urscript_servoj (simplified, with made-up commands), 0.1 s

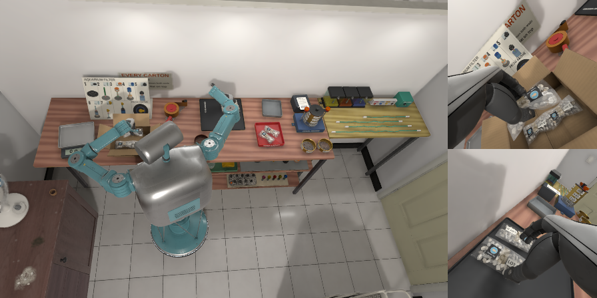R joints 85 58 -103 59 57 -76 126, 511 -624 74, 20 -7 -98, -33 -94 0, 69, tips 15 5 125, 21 89 125, 4 89 125. L joints 76 35 -68 122 50 -88 57, 457 77 206, 0 0 -100, -93 37 0, 18, tips 15 -26 125, 21 -59 126, 4 -59 125. Torso joints 360. Base. Camera -584 152 1734, 39 -30 -87, -46 -88 10
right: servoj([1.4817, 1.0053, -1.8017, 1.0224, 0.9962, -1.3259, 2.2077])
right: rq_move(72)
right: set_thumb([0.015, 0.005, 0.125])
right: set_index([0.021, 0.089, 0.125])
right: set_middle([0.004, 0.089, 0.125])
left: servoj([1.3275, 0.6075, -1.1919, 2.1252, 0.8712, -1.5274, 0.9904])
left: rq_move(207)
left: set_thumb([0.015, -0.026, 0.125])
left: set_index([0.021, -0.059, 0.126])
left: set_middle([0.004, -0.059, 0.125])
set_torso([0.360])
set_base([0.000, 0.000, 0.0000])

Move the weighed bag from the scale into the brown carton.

right: servoj([1.4815, 1.0056, -1.8018, 1.0235, 0.9960, -1.3260, 2.2083])
right: rq_move(71)
right: set_thumb([0.015, 0.004, 0.125])
left: servoj([1.3205, 0.5835, -1.2008, 2.1402, 0.8597, -1.5355, 1.0037])
left: rq_move(246)
left: set_thumb([0.016, -0.036, 0.123])
left: set_index([0.020, -0.054, 0.124])
left: set_middle([0.004, -0.057, 0.124])
set_base([0.000, 0.000, -0.0001])
